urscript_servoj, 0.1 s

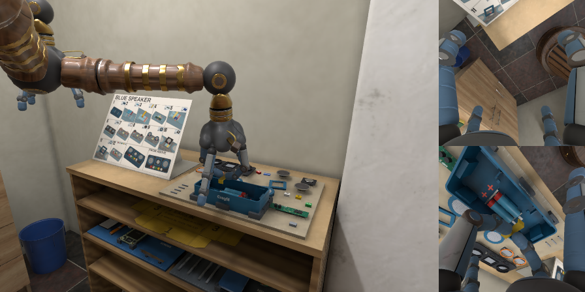R joints -50 73 101 121 118 86 29, 592 -323 72, 14 -2 -99, 19 98 1, 7, tips 0 -13 163, 125 0 174, 0 14 163, -123 0 174. L joints 61 99 -91 116 -82 85 -35, 609 297 262, 0 0 -100, 0 -100 0, 195, tips 0 110 179, 110 0 179, 0 -110 179, -110 0 179. Torso joints 410. Camera -52 -509 373, 91 29 -29, 30 -95 1
servoj([-0.8805, 1.2791, 1.7628, 2.1107, 2.0553, 1.4989, 0.5004]) # right
rq_move(246) # right
set_thumb([0.000, -0.013, 0.163]) # right
set_index([0.125, 0.000, 0.174]) # right
set_middle([0.000, 0.014, 0.163]) # right
set_ring([-0.123, 0.000, 0.174]) # right
servoj([1.0596, 1.7314, -1.5917, 2.0208, -1.4381, 1.4822, -0.6164]) # left
rq_move(0) # left
set_thumb([0.000, 0.110, 0.179]) # left
set_index([0.110, 0.000, 0.179]) # left
set_middle([0.000, -0.110, 0.179]) # left
set_ring([-0.110, 0.000, 0.179]) # left
set_torso([0.410])

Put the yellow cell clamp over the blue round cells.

servoj([-0.8384, 1.2540, 1.7849, 2.0962, 2.0814, 1.4866, 0.4714]) # right
rq_move(255) # right
set_thumb([0.000, -0.008, 0.159]) # right
set_index([0.129, 0.000, 0.171]) # right
set_middle([0.000, 0.005, 0.157]) # right
set_ring([-0.118, 0.000, 0.176]) # right
servoj([1.0604, 1.7310, -1.5920, 2.0206, -1.4382, 1.4821, -0.6176]) # left
